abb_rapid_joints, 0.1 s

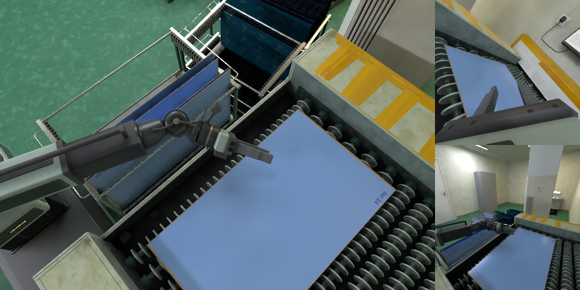R joints -69 159 -70 -41 15, 504 763 933, 84 50 -23, 43 -34 84, 51. Torso joints 491. Camera 663 463 1737, -31 26 -91, 68 73 -2
MoveAbsJ [-69.4,159.0,-69.7,-40.6,14.9], vmax, fine, tool0;
g_MoveTo 51.1;
Set_torso [491.3];

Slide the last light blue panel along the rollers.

MoveAbsJ [-67.6,180.0,-72.0,-46.5,10.3], vmax, fine, tool0;
g_MoveTo 84.5;
